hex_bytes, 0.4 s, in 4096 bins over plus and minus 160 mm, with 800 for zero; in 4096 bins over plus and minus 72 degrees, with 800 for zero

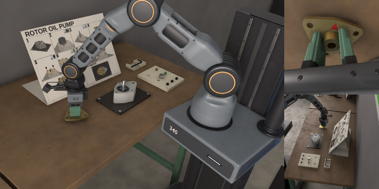R -179 706 924, 0 100 0, -25 0 97, 26. Base. Camera 737, 6 55 84, 99 -11 0

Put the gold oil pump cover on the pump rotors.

6818C34B17FD8038EBFFF800800800
